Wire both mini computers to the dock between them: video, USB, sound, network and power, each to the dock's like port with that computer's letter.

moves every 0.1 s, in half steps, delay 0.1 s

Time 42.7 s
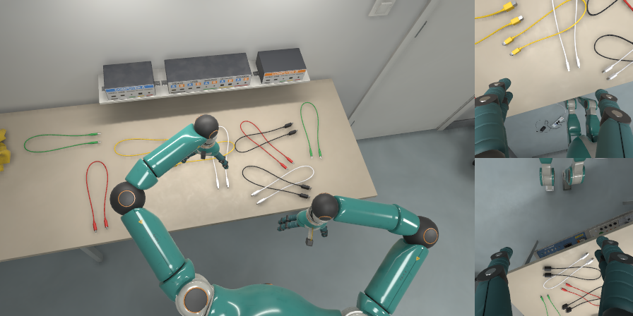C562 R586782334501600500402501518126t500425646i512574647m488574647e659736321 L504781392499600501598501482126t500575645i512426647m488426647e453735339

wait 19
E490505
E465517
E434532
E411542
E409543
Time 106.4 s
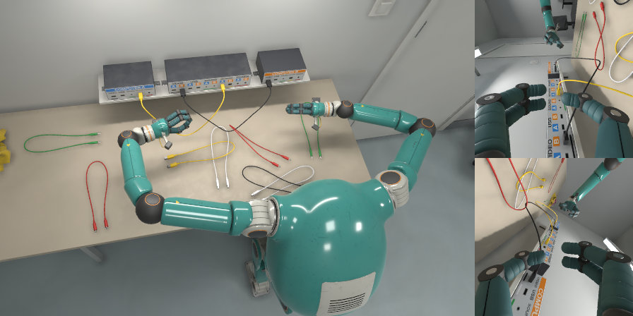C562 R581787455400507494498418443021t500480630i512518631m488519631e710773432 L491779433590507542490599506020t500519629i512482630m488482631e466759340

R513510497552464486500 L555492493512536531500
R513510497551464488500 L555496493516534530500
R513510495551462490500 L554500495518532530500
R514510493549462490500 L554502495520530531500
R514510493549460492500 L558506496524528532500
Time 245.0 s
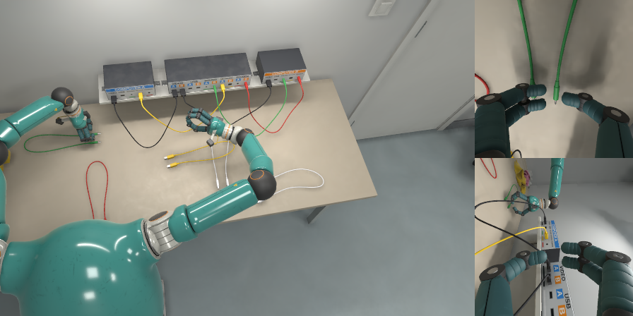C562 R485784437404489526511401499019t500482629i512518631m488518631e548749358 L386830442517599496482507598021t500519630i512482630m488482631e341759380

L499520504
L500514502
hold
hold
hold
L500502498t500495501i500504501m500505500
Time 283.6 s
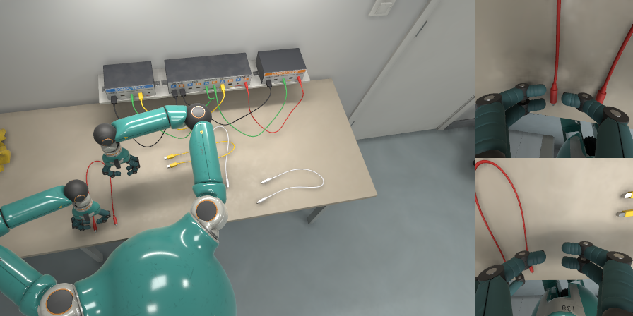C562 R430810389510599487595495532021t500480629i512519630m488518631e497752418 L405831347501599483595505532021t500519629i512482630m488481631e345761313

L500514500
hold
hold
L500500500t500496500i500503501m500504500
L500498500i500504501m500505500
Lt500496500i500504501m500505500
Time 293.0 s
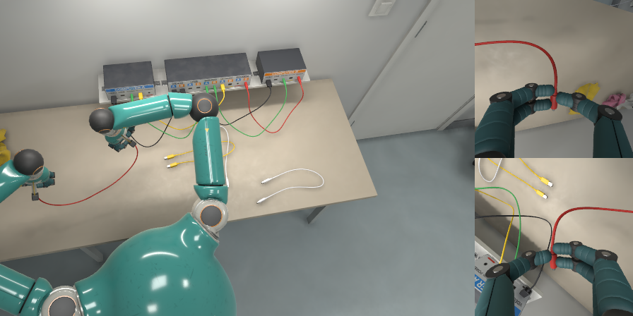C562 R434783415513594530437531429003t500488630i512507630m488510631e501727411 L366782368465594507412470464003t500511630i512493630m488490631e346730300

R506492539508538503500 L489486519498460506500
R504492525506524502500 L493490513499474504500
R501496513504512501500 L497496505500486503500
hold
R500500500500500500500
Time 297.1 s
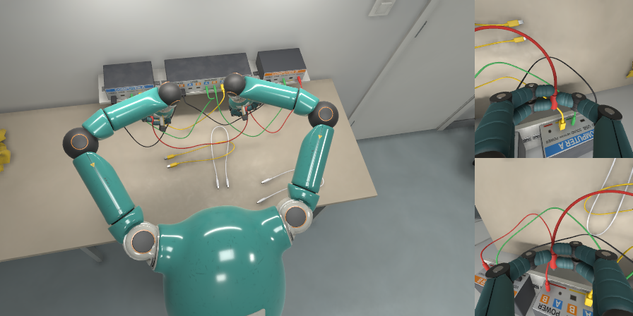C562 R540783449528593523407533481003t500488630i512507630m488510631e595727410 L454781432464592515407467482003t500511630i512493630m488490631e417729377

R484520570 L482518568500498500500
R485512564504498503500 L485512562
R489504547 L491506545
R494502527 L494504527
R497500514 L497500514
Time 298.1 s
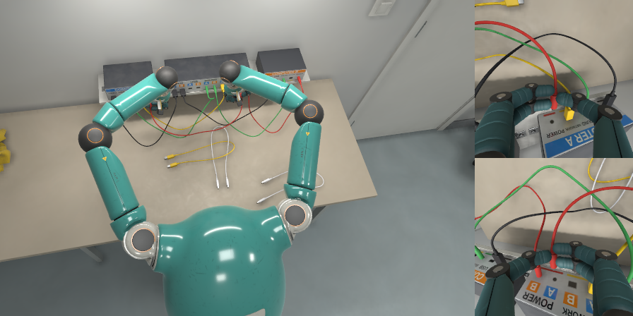C562 R535787468527593527408532480003t500488630i512507630m488510631e586733414 L450786450464592514408467481003t500511630i512493630m488490631e424735384

R498498512496500497500 L499498514
R494498519494500499500 L498498520
R493500523492502498500 L497498524
R496500522495502497500 L497500524
R496500520 L496500522
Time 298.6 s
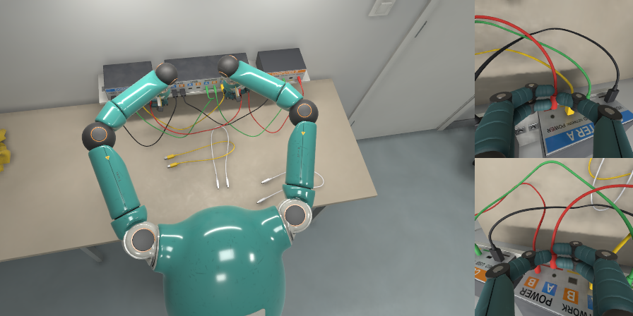C562 R534787472529593522408533479003t500488630i512507630m488510631e579734416 L450785455464592514407467481003t500511630i512493630m488490631e427736386

R496498518 L496500518
R497500516 L497500516
R498500512 L497500514
R498500510 L498500512
hold
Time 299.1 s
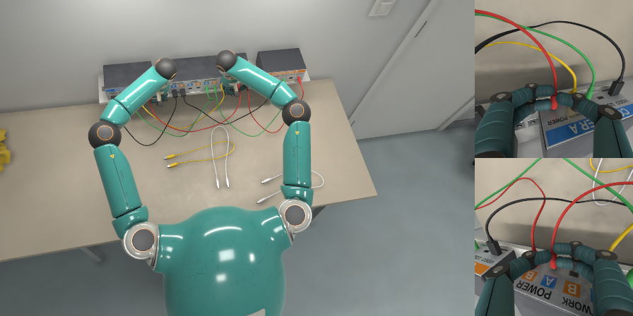C562 R534787475529593521408534479003t500488630i512507630m488510632e575735416 L449785458464592514407467481003t500511630i512493630m488490631e430737387

R498500508
hold
hold
hold
R498500512 L498500512
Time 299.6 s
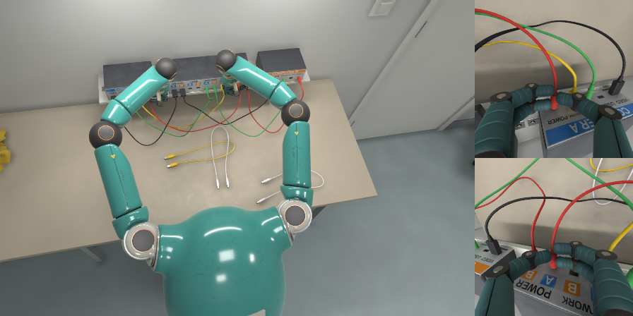C562 R534787476529593521408534479003t500488630i512507630m488510632e575735416 L449785458464592514408467481003t500511630i512493630m488490631e430737387

R496500518 L496500518
R496500520 L496500520
R496500518 L497502516
R498500508 L498500508
R499500506i500480485 L499500506t500475478i500520485m500524484
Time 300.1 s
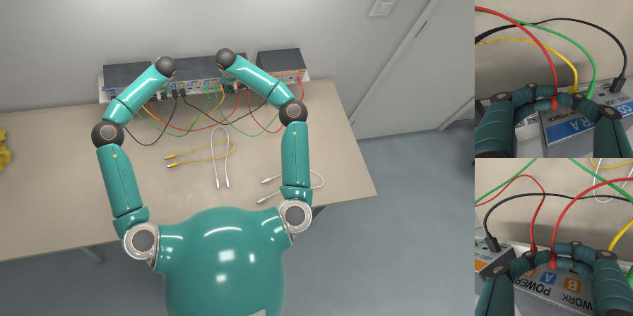C562 R533787477529593521408534479003t500488630i512507630m488510632e573736416 L449785460464592514408467481003t500511630i512493630m488490631e431737388

R499500504 L499500504
hold
hold
R500500502 L500500502
R500500500 L500500500
hold
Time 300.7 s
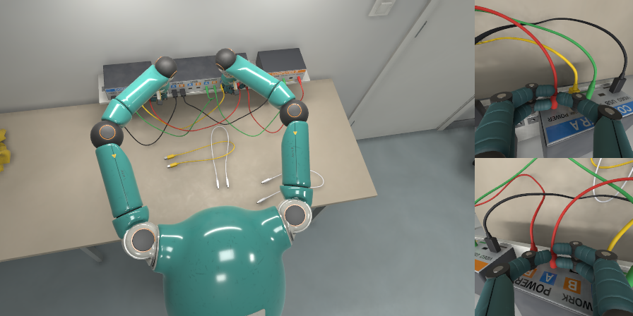C562 R533787477529593522408534479002t500488630i512507630m488510632e574736416 L449785460464592514408467481003t500512630i512493630m488490631e431737388

hold
R500500500498500500500t500523481i500482487m500478485 Lt500477481i500518487m500522486
Rt500512491i500493494m500490492 Lt500488491i500507494m500511493
Rt500498499i500507499m500503498 Lt500502499i500494499m500497498
Rt500492499i500511500m500509499 Lt500508499i500489500m500492499
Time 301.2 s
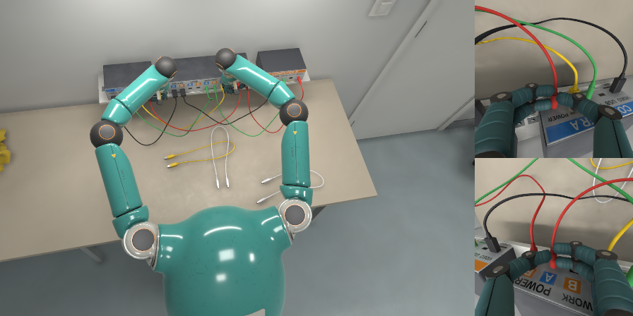C562 R533787477529593521408534479004t500488630i512508630m488510631e574736416 L449785460464592514408467481004t500512630i512492630m488490631e431737388

Rt500491500i500512501m500510500 Lt500509500i500488501m500491500
Ri500508501m500510500 Lt500507500i500492501m500493501
Rt500498500i500503501m500509501 Lt500502500i500497500m500497500
Rm500508501 L498502500
Ri500499500
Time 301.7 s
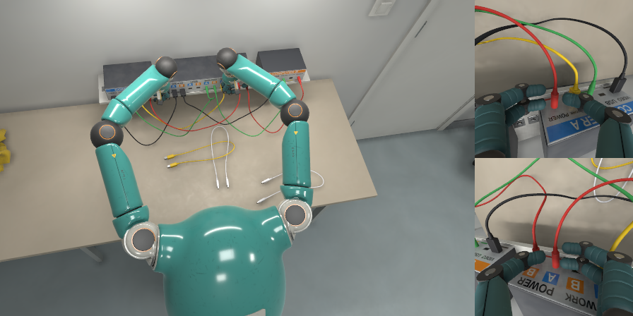C562 R534786477529593521408533479021t500480629i512519631m488517629e575735416 L449785460464592514407467481022t500520630i512481630m488481630e431737388

Rm500507502
hold
hold
R495504495m500507502 L499500496
R496502487m500507503 L502498488
R500500471 L505496475
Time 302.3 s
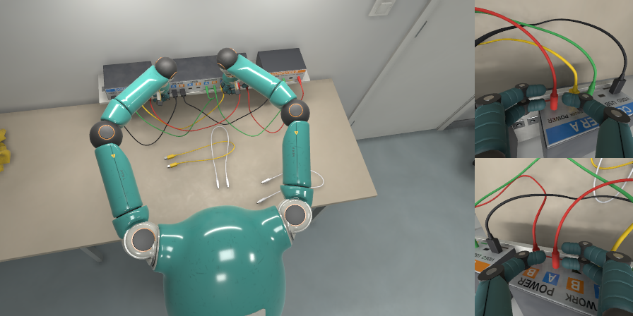C562 R534786476529593521408533480021t500480629i512518631m488519630e576735416 L449785459464592514408467481021t500520630i512481630m488481630e429736387

R503498456 L511494457
R504492440e537474487 L515486444
R506480428m500499500e542468484 L520476431e471470470
R512470421500498500500m500495499 L526468422500502500500
R519466414500496500500 L533464419498506502500
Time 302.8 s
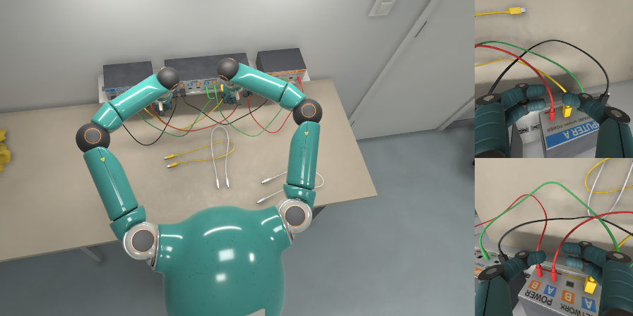C562 R536782460529593522408533478023t500480629i512518631m488522632e587729413 L453780442464592515407467481021t500520630i512481630m488481630e421730380

R535474417500486502500m500496499 L539470426496518501500e488460469
R558492426501470506500m500498499 L545486440496534501500e493464474
R576508438500456508500 L550500453496550499500e489482482
R580520449500446510500 L550512463496558497500
R577528454498440510500 L550518465497562495500
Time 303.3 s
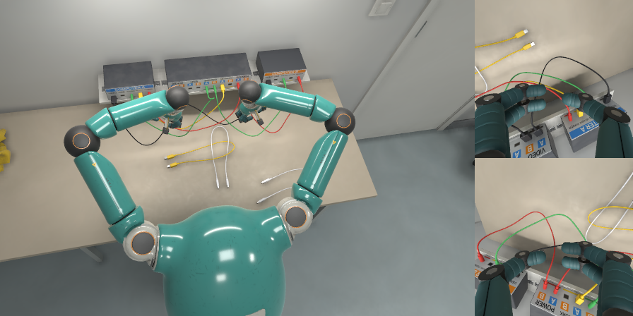C562 R551781441515594530418529451021t500480629i512518631m488518631e615729401 L466778427471592525407466516021t500520630i512481630m488481630e418724374

R568528455496438509500 L554520464497564493500
R556526456496440509500 L557522462500564492500
R550528455494438509500 L557526460500564492500
R540530455491436506500 L559530459499564494500
R531530455489438504500 L561532459499564496500
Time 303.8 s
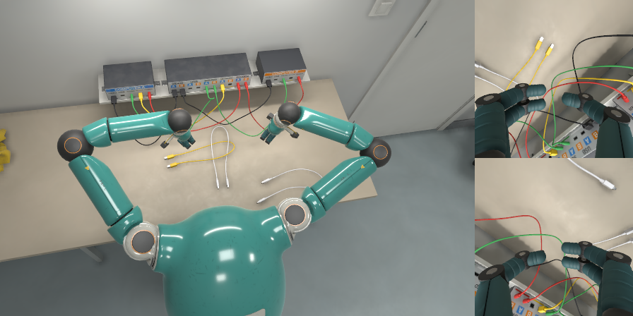C562 R566789428489596527457520412021t500480629i512518631m488518631e641738380 L482784416495594535432471567021t500520630i512481630m488481630e413729373

R525528458487438504500 L561534461496564497500
R520528459487438502500 L560536463496564499500
R514526460485438501500 L560536465493562503500
R510526459484438499500 L557536469491562504500
R507524463484438499500 L553536472489564506500
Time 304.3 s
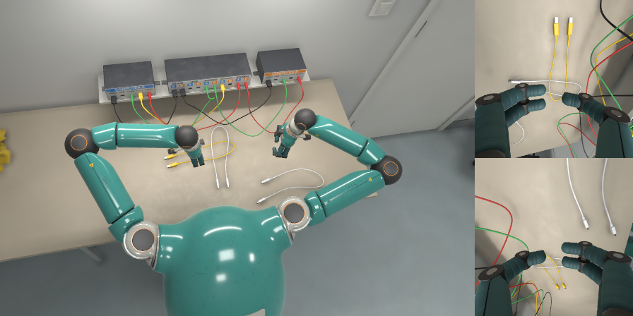C562 R571796416478598504513507401021t500480629i512518631m488518631e646741372 L499794406513595527483475595021t500520630i512481630m488481630e417735380

R505522464482438498500 L548534475486564507500
R505522464482438498500 L545534478486562509500e540522533
R503522466484438499500 L544534482486562509500e547520532
R503520466484440499500 L542532486484562509500
R501518465484440499500e482496531 L537532487484562509500
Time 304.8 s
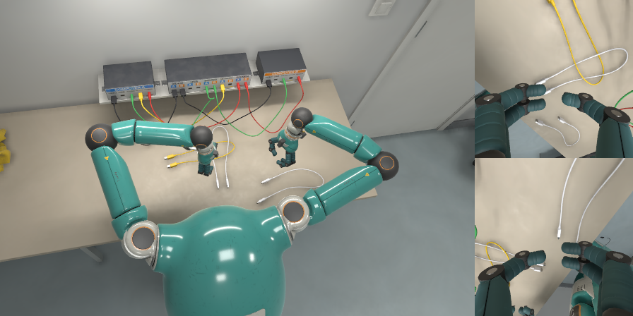C562 R572802407484596479561493421021t500480629i512518631m488518631e644741376 L510803400514599507536488592021t500520630i512481630m488481630e426740387

R498518467484438499500 L537532489484562509500
R498516467486438499500 L535534489484560509500
R501518465486440499500 L535534491482560509500
R501518464487438502500 L534534493482562507500
R499516465489440502500 L534532493483560505500
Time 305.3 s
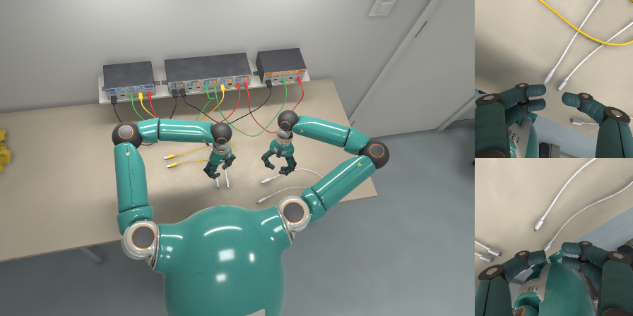C562 R573807397503592461594484469021t500480629i512518631m488518631e639741385 L520812397502599485582507557021t500520630i512481630m488481630e442750395

R499516465489442502500 L532532492481556504500e569524512
R500514469491452502500 L528528493483548503500e562512506
R500510478493466503500 L521520496490534500500
R500506488496482501500 L511512498496518499500
L502506498498508500500
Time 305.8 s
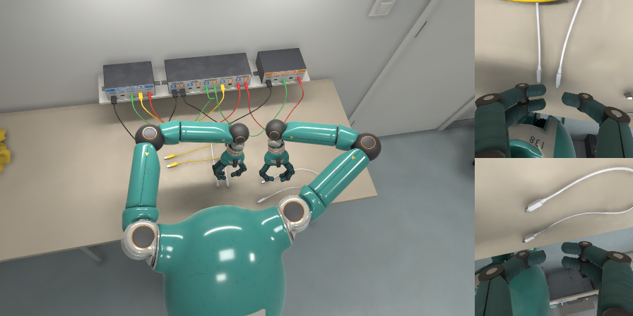C562 R573810389519589458598486515021t500480629i512518631m488518631e633742393 L527819395489595472598515516021t500520630i512481630m488481630e459756398

R500500500500498500500
hold
hold
L499512504500500502500t500497499i500501500m500501500
L499526506t500495498i500503499m500503499
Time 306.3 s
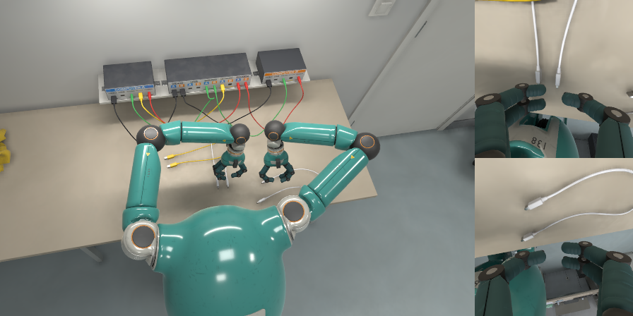C562 R573810389519589459598486516021t500480629i512518631m488518631e633743393 L527819395489595472598515515021t500520630i512481630m488481630e460757398

L501540506500498502500t500498500i500501500m500501500
L501548504500498502500t500497499i500503499m500502499
L500546502t500502501i500500501m500500501
L500534500
L500522500t500502501
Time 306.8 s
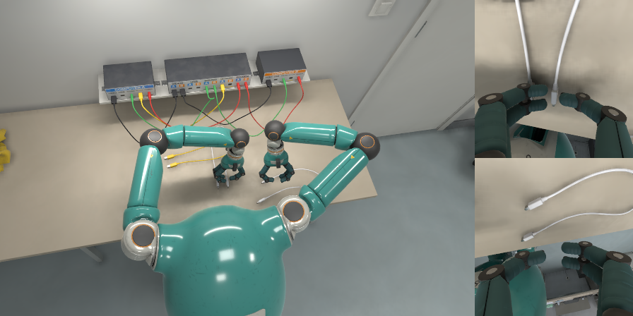C562 R573810389519589458598486515021t500480629i512518631m488518631e633743393 L527830396488595471597517515016t500517629i512484630m488483630e461762398

L500514500502500500500
hold
hold
hold
L498498500t500496501i500505500m500505500
L498496500
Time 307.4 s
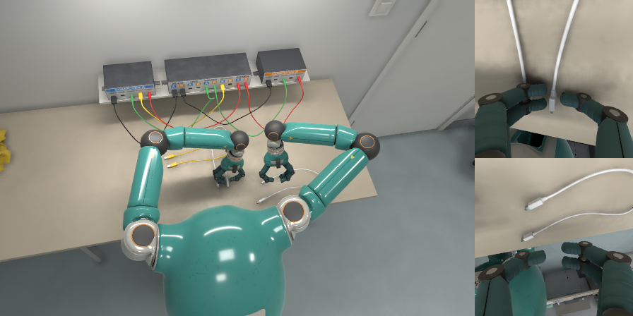C562 R573810389519589458598486515021t500480629i512518631m488518631e633743393 L527833396488595472597517515017t500517629i512483631m488483631e462764398

Lt500496501i500505500m500505500
Lt500496500i500505500m500505500
Li500505500m500505500
Lt500501500i500505500m500503500
Lt500496497i500504497m500505497
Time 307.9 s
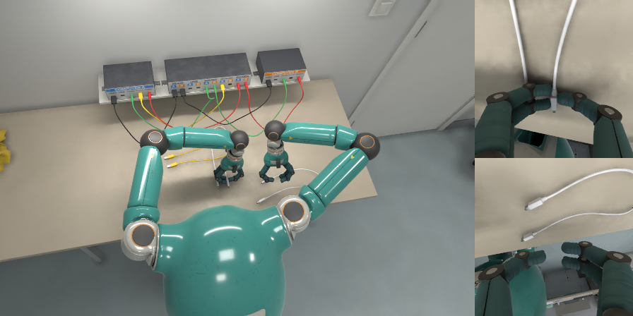C562 R573810389519589458598486515021t500480629i512518631m488518631e633743393 L527832396487595472597517515006t500513630i512491631m488490632e462764398

Lt500486490i500512492m500513492
Lt500477483i500518487m500519487
Lt500476480i500519486m500520486
Li500519487
Lt500476480m500521486
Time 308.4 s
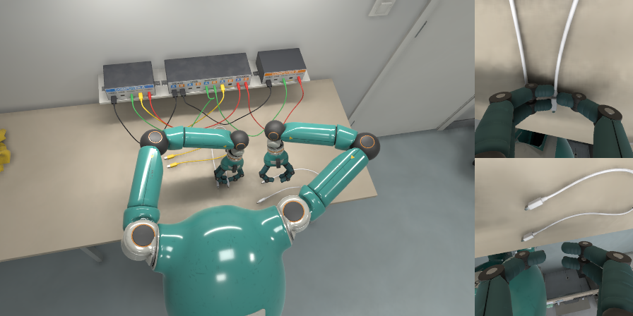C562 R573810389519589458598486515021t500480629i512518631m488518631e633743393 L527832396487595472597517515002t500511629i512493630m488491631e462764398

hold
Li500520487
L502498500
L504496501
L508492502
L520492502
L530496504
R500500500 L531500506
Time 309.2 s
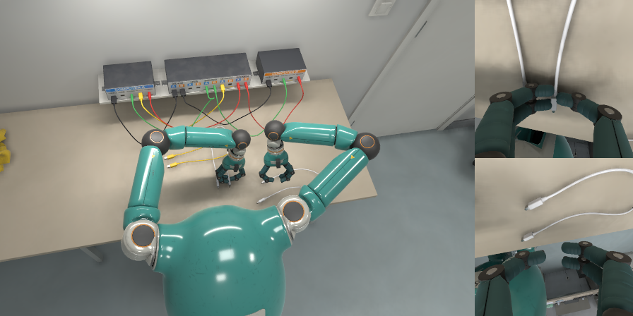C562 R573810389519589458598486515021t500480629i512518631m488518631e633743393 L530831396487595472597517515002t500511630i512493630m488491631e466763398

L529504506
L520506504
L508508502
hold
L500502498
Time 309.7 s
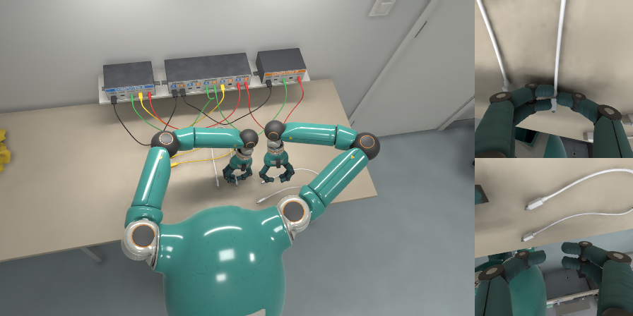C562 R573810389519589458598486515021t500480629i512518631m488518631e633743393 L535832397487595472597517515002t500511630i512493630m488491631e470764398

hold
hold
hold
Lt500482486i500513491m500515490
Lt500495495i500501497m500503496
Lt500506500i500492500m500494499
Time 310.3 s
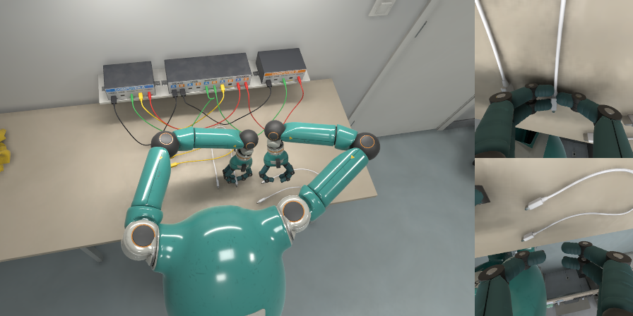C562 R573810389519589458598486515021t500480629i512518631m488518631e633743393 L535832397487595472597517515003t500511629i512492630m488491630e470765398

Lt500508501i500490501m500492500
Lt500508501i500491501m500492501
Lt500504500i500496501m500496501
Lt500501500
Lt500499500
hold
L500498500
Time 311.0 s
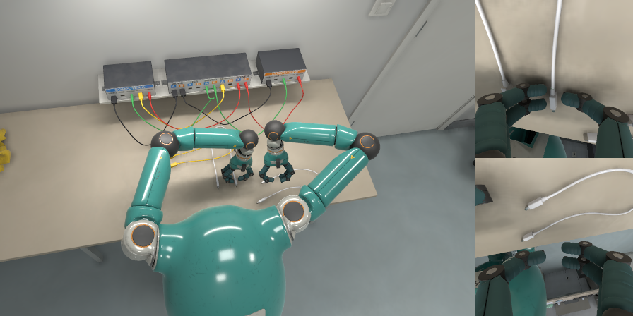C562 R573810389519589458598486515021t500480629i512518631m488518631e633743393 L535832397487595472597517515019t500518630i512483631m488483631e470765398

L500488500
L498474500
L482464498500500498500
L462458494501500494500
L440462492500502490500
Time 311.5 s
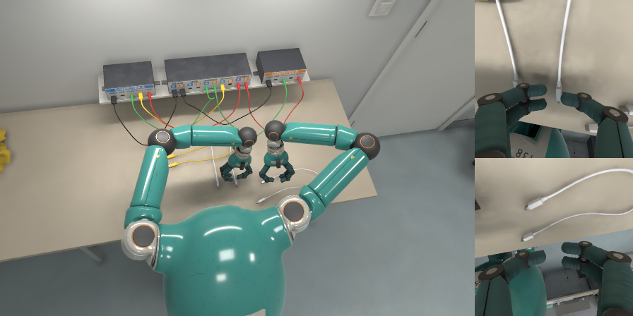C562 R573810389519589458598486515021t500480629i512518631m488518631e633743393 L533826397489596473597516515018t500518630i512483631m488483631e468762398

L427470489500502488500
L433478489500500490500
L453484491502500492500
L476490495
hold
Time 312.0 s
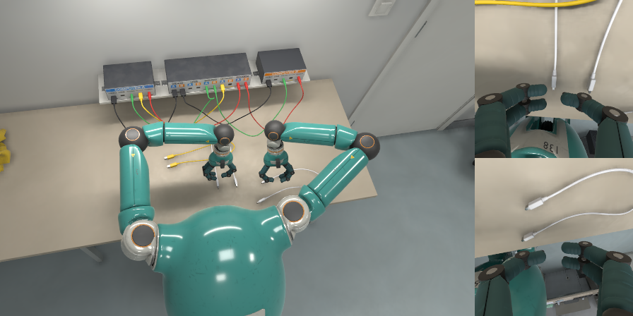C562 R573810389519589458598486515021t500480629i512518631m488518631e633743393 L517819394498597474599506515018t500518630i512483631m488483631e445758396

hold
hold
L500514502
L500528502498500500500
L500542500
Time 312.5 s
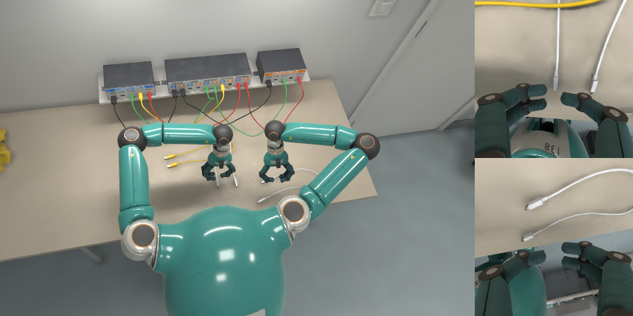C562 R573810389519589458598486515021t500480629i512518631m488518631e633743393 L517822395497596473599507515018t500518630i512483631m488483631e445760397

L500550500
L500546500500500502500
L500536500
L502524500
L500514500
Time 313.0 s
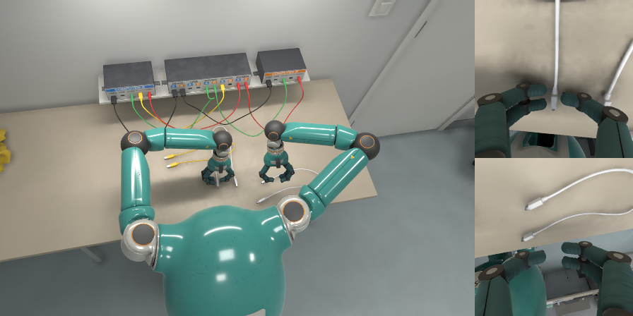C562 R573810389519589458598486515021t500480629i512518631m488518631e633743393 L517833395496596473599508515018t500518630i512483631m488483631e446766397

L500506500
R500500500
Li500500501
hold
Lt500496500i500503501m500504500
L500500500i500504501m500505500
L500496500t500496500m500505500e498492502
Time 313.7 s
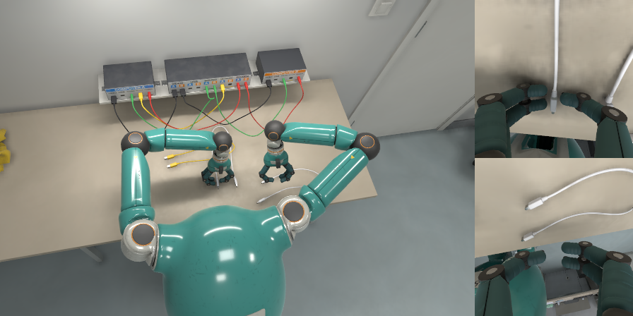C562 R573810389519589458598486515021t500480629i512518631m488518631e633743393 L517833395496596473599508515015t500516629i512484630m488484631e446766397

Re502496498 Lt500497500i500504501m500505500e498492502
Lt500497500i500505500m500505500
Lt500497500i500505500m500505500
Lt500501500i500505500m500501500
Lt500496497i500504498m500504498
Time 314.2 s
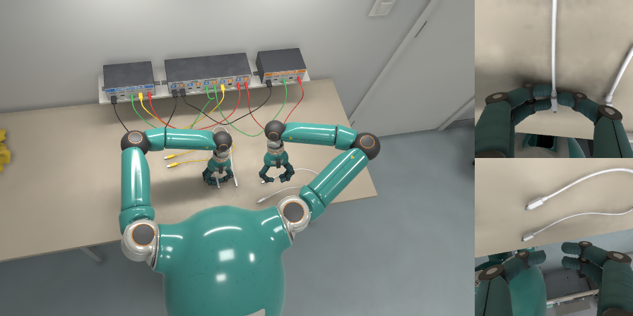C562 R573810389519589459598486515021t500480629i512518631m488518631e633742393 L517832395497596473599508515006t500513630i512490631m488490631e446765397

Lt500486490i500511493m500512492
Lt500478483i500517488m500519487
Lt500477481i500519487m500521486
Lt500477481
Lt500476481
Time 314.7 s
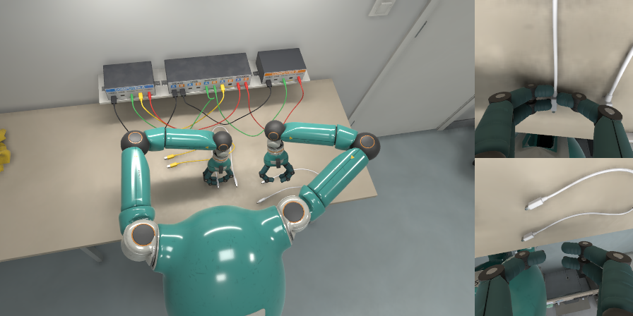C562 R573810389519589459598486515021t500480629i512518631m488518631e633742393 L517833395497596473599508515002t500511629i512493629m488491630e446765397

Li500518487m500522485
Lt500476480i500519487
R498500500 L500498500
R487502502t500502499i500497499m500498499 L500494500
R475506505502498498500t500502500i500499500m500499500 L500484500
R456510507505496497500t500503499i500497499m500497499 L498468500
R438514512505496497500t500499500i500500501m500500501 L494454499
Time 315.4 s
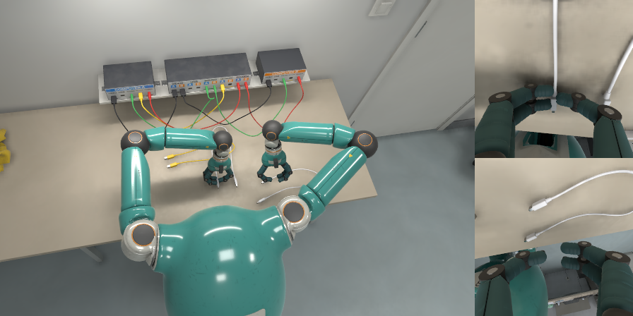C562 R569811389521589460597485516018t500482629i512517630m488517630e628742398 L517830394496596473599508515002t500511629i512492629m488491631e446763397

R430516514500496498500t500500501 L482446488498500498500
R425518518500494498500i500501500m500501500e422506556 L464448474
R425518518500494500500e419508549 L442458456
R427518518498496502500e425510540 L426468444498500500500
R429518516497496504500 L420474441
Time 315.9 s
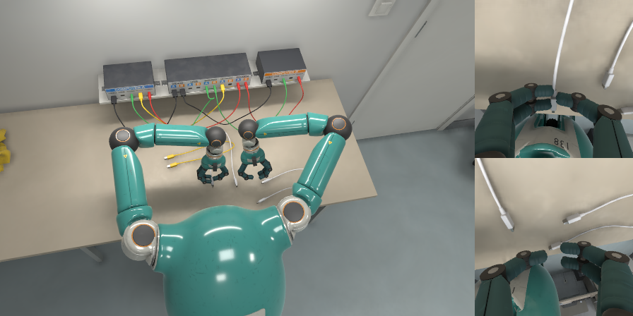C562 R552815393524589462596483521018t500482630i512517631m488517631e611744410 L509818389498596473599507515002t500511629i512492629m488491631e436757394

R434516515497496504500 L424478444500500502500
R451510511499498504500 L444484456
R470506506 L467490473e467482479
R487504504 L484494487500500502500e486486489
R496502501500500502500
